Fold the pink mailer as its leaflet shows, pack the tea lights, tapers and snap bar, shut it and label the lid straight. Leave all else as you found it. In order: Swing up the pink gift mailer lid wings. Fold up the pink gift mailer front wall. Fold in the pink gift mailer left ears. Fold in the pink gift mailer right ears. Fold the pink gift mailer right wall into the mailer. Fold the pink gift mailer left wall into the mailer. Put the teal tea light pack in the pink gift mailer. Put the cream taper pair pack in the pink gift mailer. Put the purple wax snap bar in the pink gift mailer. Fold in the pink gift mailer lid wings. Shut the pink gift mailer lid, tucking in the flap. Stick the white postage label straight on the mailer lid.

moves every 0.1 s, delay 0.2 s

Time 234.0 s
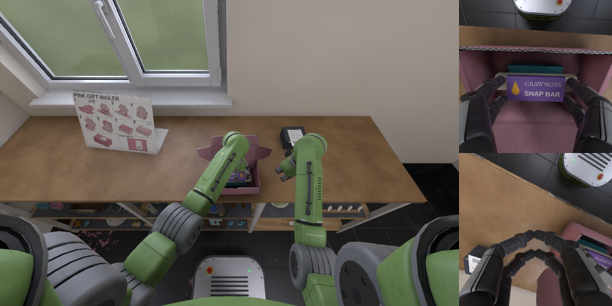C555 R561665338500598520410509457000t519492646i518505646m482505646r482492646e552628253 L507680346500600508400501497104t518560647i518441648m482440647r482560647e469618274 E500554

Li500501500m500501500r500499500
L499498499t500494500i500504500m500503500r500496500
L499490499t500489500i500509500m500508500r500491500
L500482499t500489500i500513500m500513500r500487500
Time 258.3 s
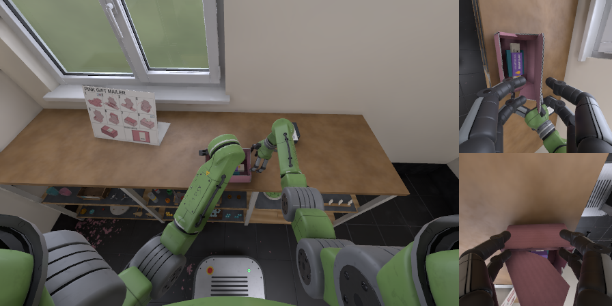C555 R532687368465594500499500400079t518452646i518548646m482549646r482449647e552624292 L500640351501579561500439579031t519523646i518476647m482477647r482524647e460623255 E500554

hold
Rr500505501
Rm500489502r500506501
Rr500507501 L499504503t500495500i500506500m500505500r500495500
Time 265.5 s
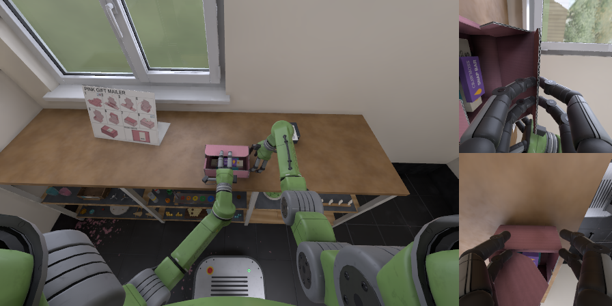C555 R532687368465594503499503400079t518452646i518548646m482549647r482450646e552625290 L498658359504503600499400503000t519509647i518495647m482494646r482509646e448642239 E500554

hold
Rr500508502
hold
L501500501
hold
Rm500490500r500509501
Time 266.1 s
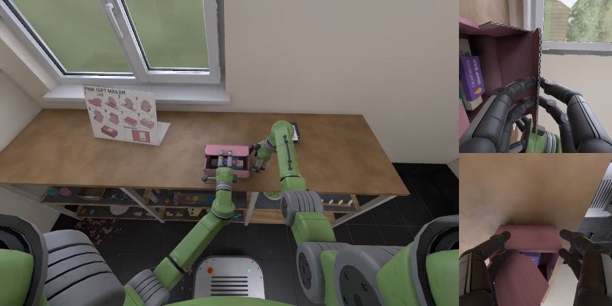C555 R532687368465593504499503400079t518452646i518548646m482549647r482451646e552625290 L498658359504503600500400503000t519509647i518495647m482495646r482509646e448642238 E500554

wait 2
Rr500510502 Lt500495498i500509496m500508496r500494498
Lt500499500i500502500m500501500r500499500
Lt500501500i500499500m500499500r500501500
Rm500489500 Lt500501500i500498500m500498500r500501500
Rr500511501 Lt500502499i500498499m500498499r500502499
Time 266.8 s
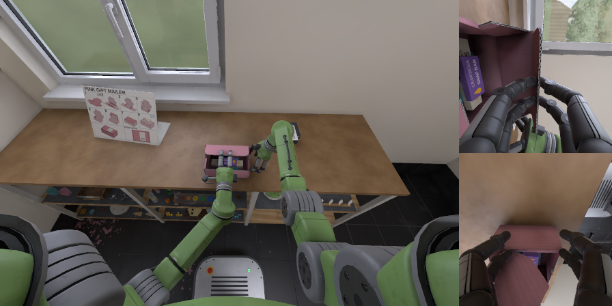C555 R532687368465594504499504400079t518452646i518548646m482549646r482450646e552625290 L498658359504503600500400503000t519510648i518494648m482494647r482510647e448642238 E500554

L500501501t500502499i500498499m500498499r500502499
Lt500506499i500491499m500492500r500507499
Rr500512501 Lt500511500i500486500m500487501r500512500
Lt500515500i500482500m500483501r500516500
Rm500489501r500512502 Lt500516500i500482500m500482500r500518500
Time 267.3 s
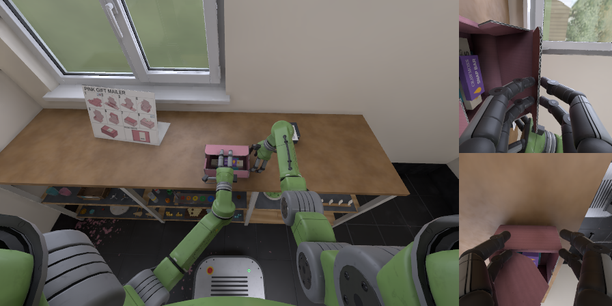C555 R532687368465593504499503400079t518452646i518548646m482549646r482450646e552625290 L498658359504503600500400503007t519514647i518490646m482490646r482513646e448642238 E500554

Rr500513502 Lt500517500i500482500m500481500r500518500
Rm500488501 Lt500517500i500482500m500481500r500518500
Lt500515500i500483500m500483500r500516500
Rm500488500r500513501 Lr500509500
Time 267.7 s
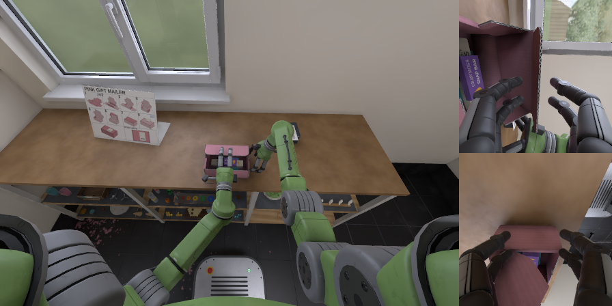C555 R532687368465594504499503400079t518452646i518548646m482549647r482451647e552625290 L498658359504503600500400503048t519533647i518469647m482469647r482533646e448642238 E500554

hold
hold
Rr500514501
Rm500487500
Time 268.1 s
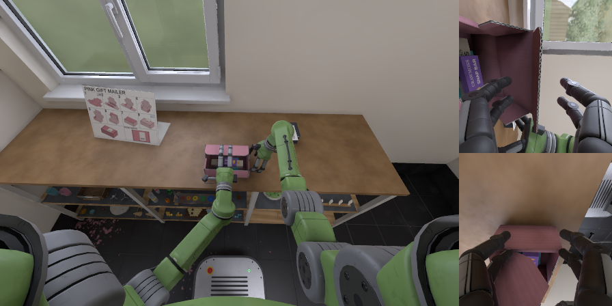C555 R532687368465593504499503400079t518452646i518548646m482549647r482451647e552625290 L498658359504503600500400503080t519548647i518452647m482453647r482547646e448642238 E500554

L500500496499500500500
L499499484498500500500
L499497476495499500500
Rr500514500 L499494479489499501500
Rr500515500 L501491487484500501500
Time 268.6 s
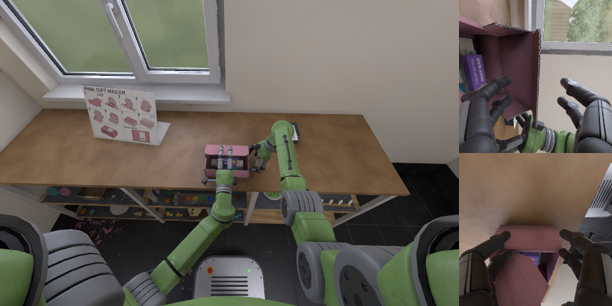C555 R532687368465593504499503400079t518452646i518548646m482549647r482451647e552625290 L498658355504505600500400505080t519548647i518452647m482453647r482547646e446641236 E500554

L503490494481501500500
R500511495m500486499 L503489498480501500500
R502507495r500515501 L503490501480500501500
R504502495 L503490502480500501500
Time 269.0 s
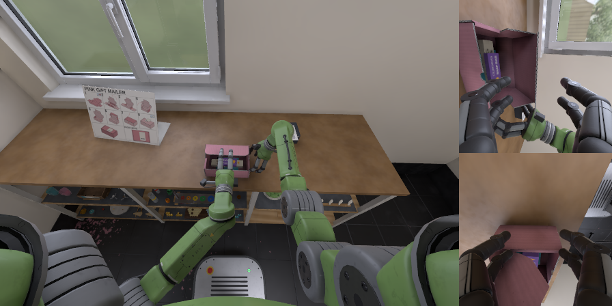C555 R532687368465594503499503400079t518452646i518548646m482549647r482451646e552625290 L498655349504527596501404527080t519548647i518452647m482452647r482548646e443636234 E500554

R504497496 L503490504480500501500
R504493499 L503490505479500501500
R502490503m500504501r500502500 L504489505479500501500
R500492506499501500500m500510501r500491500 L504489505480500501500
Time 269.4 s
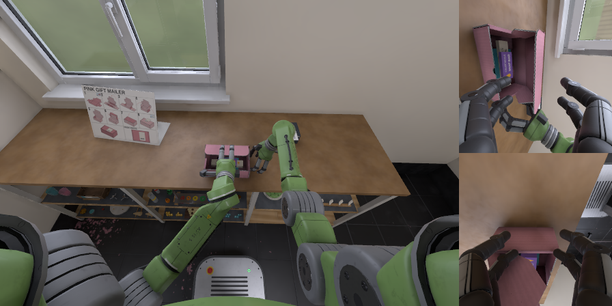C555 R533686366466594501499501400079t518452646i518548646m482537646r482463647e552625288 L499651350504553585502415553080t519548647i518452647m482452647r482548646e447630237 E500554

R497496509m500511500r500488499 L504490507480500500500
R495499510500502500500r500490499 L503491509480500500500
R495499511500502500500m500503500 L503492511480500501500
R496500510500502500500 L503492513480500501500
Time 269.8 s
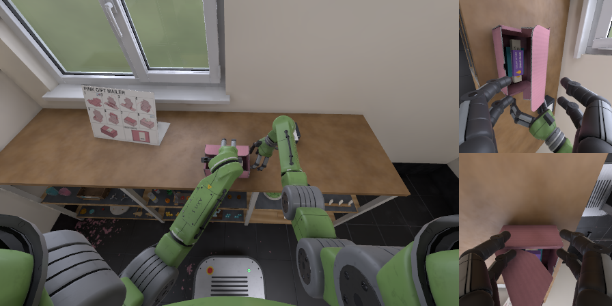C555 R533684370466594500498500400079t518452646i518548646m482546647r482456647e552623291 L501648352503575566503434575080t519548647i518452647m482452647r482548646e456624248 E500554

L503494515480500501500
L503496517480500501500
L503498521480500501500
L503499524480500500500
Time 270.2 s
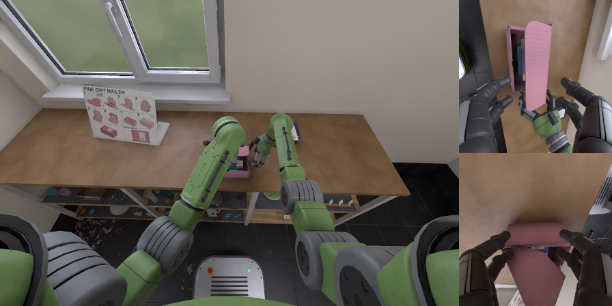C555 R532684372466594501495499400079t518452646i518548646m482548647r482453646e552621295 L502646357502591542504458591080t519548647i518452647m482452647r482548646e465615264 E500554

L502501526481500500500
L503501526481500501500
Re500498502 L503501526482500501500e515467557
L502499522484500500500e512472550
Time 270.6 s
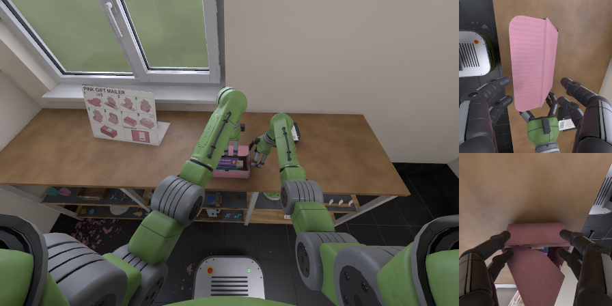C555 R532684372466594501495500400079t518452646i518548646m482548647r482453646e552621294 L504647367501599515504485599080t519548647i518452647m482452647r482548646e472602285 E500554

L501499512
L500498503498500500500
hold
hold
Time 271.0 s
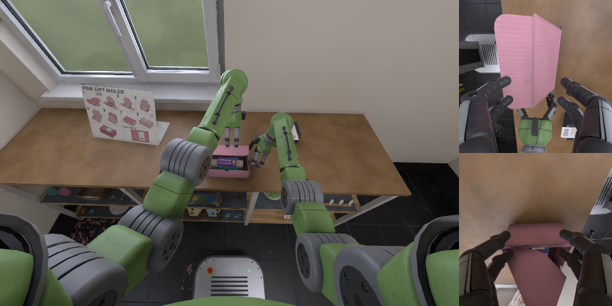C555 R532684372466594501495500400079t518452646i518548646m482548647r482453646e551620293 L504646373500600495505505600080t519548647i518452647m482452647r482548646e476589303 E500554

L499500498
hold
R499501501
hold
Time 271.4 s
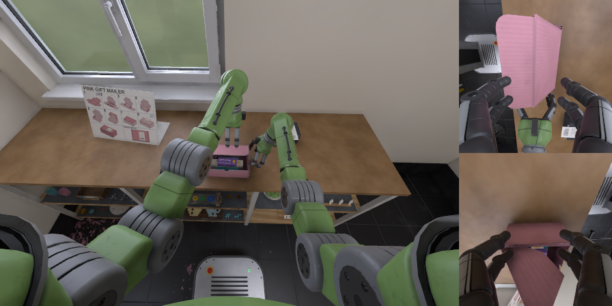C555 R532683372466594501495500400079t518452646i518548646m482548647r482453646e552620294 L505646374500600496505504600080t519548647i518452647m482452647r482548646e477589304 E500554

hold
hold
hold
R497504499 L499510496
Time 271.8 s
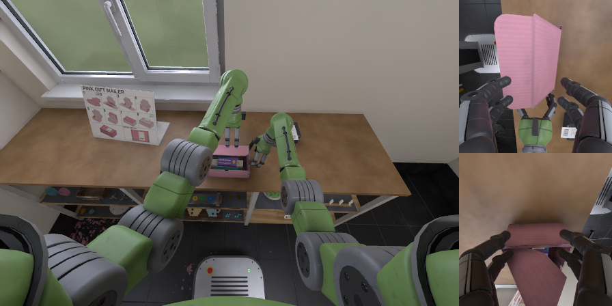C555 R532684372466594501495499400079t518452646i518548646m482548647r482453646e551620294 L505646373500600496505504600080t519548647i518452647m482452647r482548646e476589304 E500554

R495510500 L499519494
R495511500 L499516495
R496509499
R496513497r500498501 L499500499
